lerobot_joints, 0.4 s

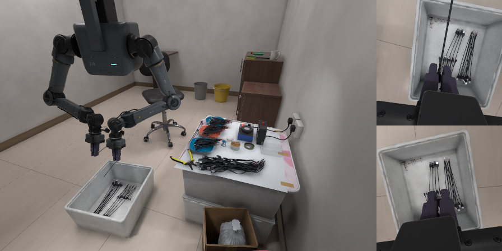R joints 14 29 -78 107 5 -81 78, 300 -54 478, 35 -5 -93, -7 -100 3, 8. L joints -8 24 -47 108 3 -75 44, 307 92 468, 25 -2 -97, -7 -100 0, 9. Torso joints 206. Base. Camera 1019 650 1144, -86 -15 -49, -17 98 -1
{"right_j1.pos": 14.5, "right_j2.pos": 28.8, "right_j3.pos": -78.0, "right_j4.pos": 107.2, "right_j5.pos": 4.9, "right_j6.pos": -80.7, "right_j7.pos": 77.9, "right_grip.pos": 9, "left_j1.pos": -8.1, "left_j2.pos": 23.8, "left_j3.pos": -46.8, "left_j4.pos": 108.4, "left_j5.pos": 3.2, "left_j6.pos": -75.3, "left_j7.pos": 43.9, "left_grip.pos": 10, "t1.pos": 205.8, "forward.pos": 0.0, "left.pos": 0.0, "turn_left.pos": 0.0}

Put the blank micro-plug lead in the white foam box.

{"right_j1.pos": 14.3, "right_j2.pos": 28.9, "right_j3.pos": -77.4, "right_j4.pos": 108.3, "right_j5.pos": 4.6, "right_j6.pos": -81.6, "right_j7.pos": 77.8, "right_grip.pos": 0, "left_j1.pos": -8.4, "left_j2.pos": 23.8, "left_j3.pos": -46.3, "left_j4.pos": 109.4, "left_j5.pos": 3.1, "left_j6.pos": -76.1, "left_j7.pos": 43.7, "left_grip.pos": 0, "t1.pos": 162.7, "forward.pos": -0.1, "left.pos": 0.1, "turn_left.pos": 0.0}
